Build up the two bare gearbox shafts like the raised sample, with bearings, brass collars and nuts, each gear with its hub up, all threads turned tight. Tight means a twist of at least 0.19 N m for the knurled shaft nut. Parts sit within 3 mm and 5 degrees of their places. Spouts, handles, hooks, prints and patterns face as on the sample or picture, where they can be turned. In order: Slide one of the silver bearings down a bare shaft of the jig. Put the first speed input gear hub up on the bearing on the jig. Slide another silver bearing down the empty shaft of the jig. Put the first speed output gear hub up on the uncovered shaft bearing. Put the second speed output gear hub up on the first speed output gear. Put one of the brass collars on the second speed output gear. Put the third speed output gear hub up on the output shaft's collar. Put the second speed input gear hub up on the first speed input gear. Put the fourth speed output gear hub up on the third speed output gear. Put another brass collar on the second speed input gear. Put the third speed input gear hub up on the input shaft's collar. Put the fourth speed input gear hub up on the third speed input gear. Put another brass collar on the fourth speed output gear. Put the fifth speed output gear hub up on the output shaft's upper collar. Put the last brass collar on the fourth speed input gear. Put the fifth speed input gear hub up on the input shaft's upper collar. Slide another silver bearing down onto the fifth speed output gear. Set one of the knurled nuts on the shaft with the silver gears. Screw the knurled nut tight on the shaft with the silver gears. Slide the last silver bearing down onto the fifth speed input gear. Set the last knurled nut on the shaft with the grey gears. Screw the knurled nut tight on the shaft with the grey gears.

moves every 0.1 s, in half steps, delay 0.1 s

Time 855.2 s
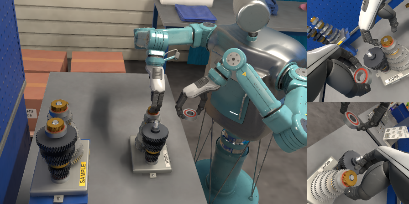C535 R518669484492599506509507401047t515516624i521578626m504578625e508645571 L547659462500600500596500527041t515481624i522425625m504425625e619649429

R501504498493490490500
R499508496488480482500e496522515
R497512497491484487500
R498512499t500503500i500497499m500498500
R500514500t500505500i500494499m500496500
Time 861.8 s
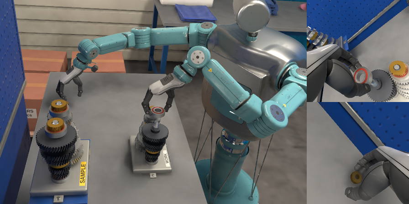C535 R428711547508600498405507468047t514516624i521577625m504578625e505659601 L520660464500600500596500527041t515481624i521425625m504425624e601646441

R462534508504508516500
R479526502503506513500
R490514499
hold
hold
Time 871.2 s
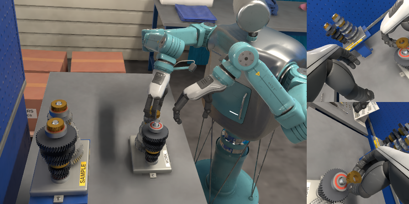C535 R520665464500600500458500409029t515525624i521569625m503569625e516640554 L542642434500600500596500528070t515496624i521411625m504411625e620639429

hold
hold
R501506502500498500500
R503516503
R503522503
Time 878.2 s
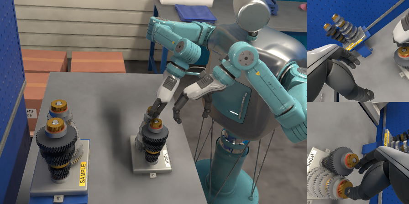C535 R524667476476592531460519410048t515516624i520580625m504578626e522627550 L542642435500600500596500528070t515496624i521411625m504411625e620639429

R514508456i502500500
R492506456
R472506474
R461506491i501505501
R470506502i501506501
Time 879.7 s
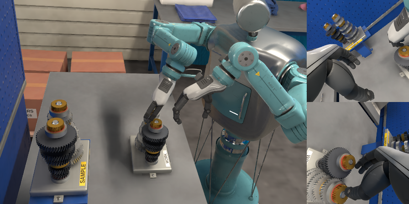C535 R519668475476592531460520410050t515516624i520584626m504578626e520628552 L542642434500600500596500528070t515496624i521411625m504411625e620639429

R547504486i501494500
R539502463i502498500
R515502452i502502500
R490504454i502504500
R467504470i502506501
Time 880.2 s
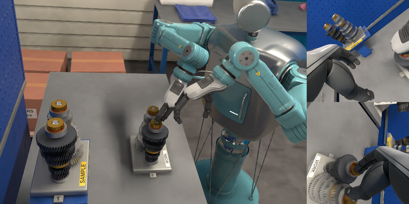C535 R527668469476592532460521411045t515516624i521573625m504578626e527627544 L542642434500600500596500528070t515496624i521411625m504411625e620639429

R451504488i501508501
R451504513i500508501
R462506533
R485506546i500505501
R508506546i499505501e471494538
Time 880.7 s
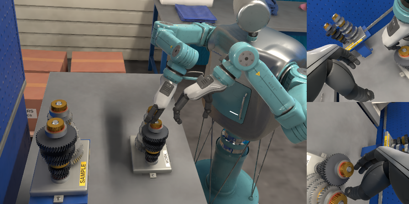C535 R518667471476592531461520410048t515516624i522579625m504578626e522629549 L542642434500600500596500528070t515496624i521411625m504411625e620639429

R531504531i499500500
R546504513i500496500
R549504489i502492500
R547502465i504490500
R537500450i507489500
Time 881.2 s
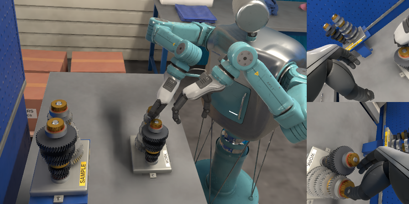C535 R522668476476591533457520412050t515516624i515584625m504578625e523627549 L541642435500600500596500528070t515496624i521411625m504411625e620639429

R522502444i508493499
R475504470
R458502494i502501500
R470494504i501504501
R489488501499496498500i501505501
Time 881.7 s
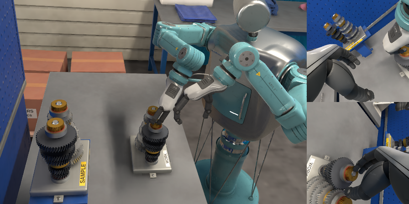C535 R521668468477592532460521411044t515516624i523572624m504578625e526628544 L542642434500600500596500528070t515496624i521411625m504411625e620639429

R499492498492488492500i499505501
R499500498485480486500
R497506497483474481500i498502500
R497508495483474479500
R499506496481474478500
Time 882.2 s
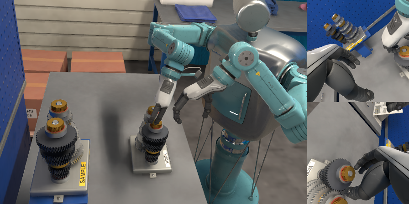C535 R520668466485597517479514403047t515516624i521578625m504578625e519633551 L542642434500600500596500528070t515496624i521411625m504411625e620639429

R499506496483476481500e474526534
R498504499489484489500
R498502499
hold
R501500498
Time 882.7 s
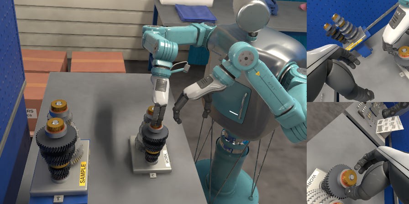C535 R520669465492599507492506401047t515516624i521578625m504578625e516636555 L542642434500600500596500528070t515496624i521411625m504411625e620639429

hold
R500500500
R500502500495494495500
R499506498489484487500
R497510497487482486500
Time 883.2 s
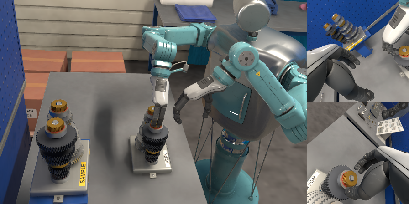C535 R521669465498600502499502400047t515516624i521578625m504578625e515638557 L542642434500600500596500528070t515496624i521411625m504411625e620639429

R496512499
R500512500t500505500i500495500m500495500
R500512500
R498512499t500505500i500495500m500495500
Rt500504500i500495500m500495500
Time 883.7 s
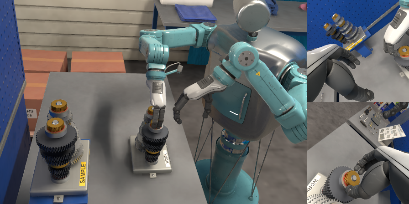C535 R520672464499600500502500400037t516521624i521573625m504572625e514642558 L542642434500600500596500528070t515496624i521411625m504411625e620639429

Rt500504500m500495500
Ri500501500m500495500
R500500500501506498500t499500500i500499500m500499500
R500500500501520498500t500508499i500494499m500498499
R500500500500532500500t501514497i499489498m500496498
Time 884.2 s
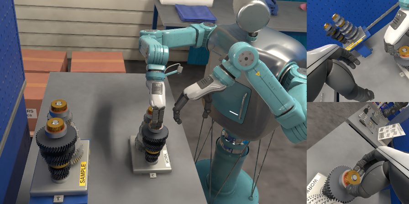C535 R520672464500600500495500400033t515522624i521572625m504570626e514642558 L542642434500600500596500528070t515496624i521411625m504411625e620639429

R500500500499536502500t502515497m500495498
R499500502500536500500t503516496i499489497m500494498
R498500499500536500500t505517496i499488497m500493498
R498500499500536500500t507519495i499487497m500492498
R498500501500536500500t508522494i499486496e507482491
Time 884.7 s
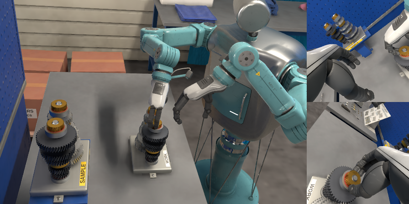C535 R521672464500600500461500408030t511524624i521569625m504568625e514640557 L542642434500600500596500528070t515496624i521411625m504411625e620639429

R498500501500536500500t509522494i499486497
R498500501500536500500m500492497
R498500501500536500500t511521494
R498500501502538501500t513522494
R495500503502538501500t516522494m499491497
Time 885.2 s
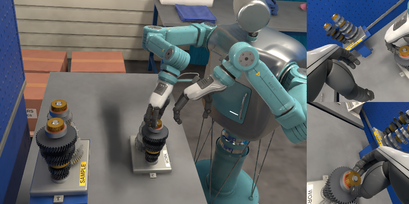C535 R521672464500600500437500422029t506525623i523568625m505569625e517636554 L542642434500600500596500528070t515496624i521411625m504411625e620639429

R497500503500538500500
R497500503500532500500t520522494
hold
R497498503502510501500
hold
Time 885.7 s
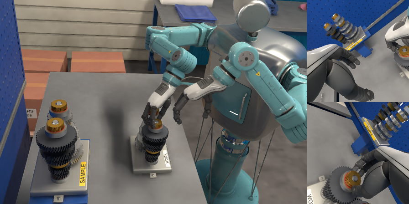C535 R521672464500600499424500435027t505526623i524568625m504568625e519635551 L542642434500600500596500528070t515496624i521411625m504411625e620639429

Ri496487495
R498498501t511511499i498493498m500496499
Rt500501500i500500501m500501500
Rt500499500i500501500
R499498502t501498500i500502500m500502500
R500494500t502498500i500502500m500502500
R500488500t502497500i500503500m500503500
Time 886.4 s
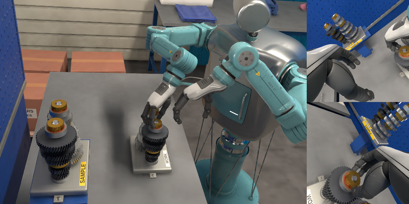C535 R520672464500600500422500437032t503523623i525570626m504570625e520635550 L542642434500600500596500528070t515496624i521411625m504411625e620639429

R498474501t505492501i499508500m500508500
R490460506t507491501i498509500m500508500
R471450515t508493501i497506500
R449446525t506497501e486472527
R433444533t504497500i499502500m500503500e482472534
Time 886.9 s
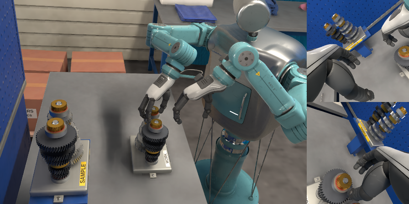C535 R514661467500600500422500437049t513514624i522579626m504579625e519630553 L542642434500600500596500528070t515496624i521411625m504411625e620639429

R426450535t502493500i499508500m501508500e482480534
R423454537t501490500i499510500m501510500e483484537
R423458539t501492500e486480536
R423460539m500504500e488486528
R423462537e492488523
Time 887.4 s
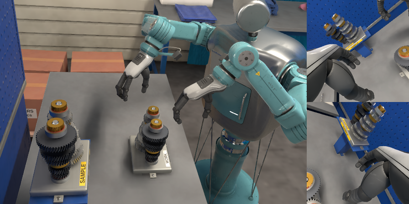C535 R494649477500600500422500437069t515505624i521589626m504589625e515625562 L542642434500600500596500528070t515496624i521411625m504411625e620639429

R433464531e496488515
R449468527e498486514
R468482518
R484492506
hold
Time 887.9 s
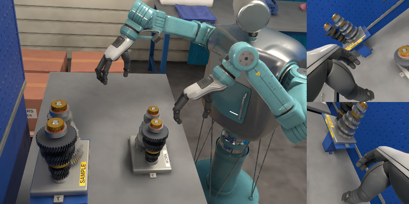C535 R482642483500600500422500437070t515504624i521589626m504589625e514622565 L542642434500600500596500528070t515496624i521411625m504411625e620639429

hold
hold
hold
R500500500
hold
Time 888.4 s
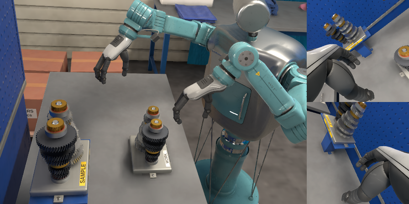C535 R482642483500600500422500437070t515504624i521589626m504589625e514622564 L542642434500600500596500528070t515496624i521411625m504411625e620639429

hold
hold
hold
hold
hold
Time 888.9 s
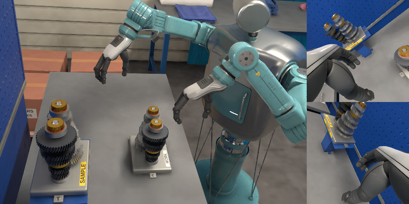C535 R482642483500600500422500437070t515504624i521589626m504589625e514622565 L542642434500600500596500528070t515496624i521411625m504411625e620639429

done
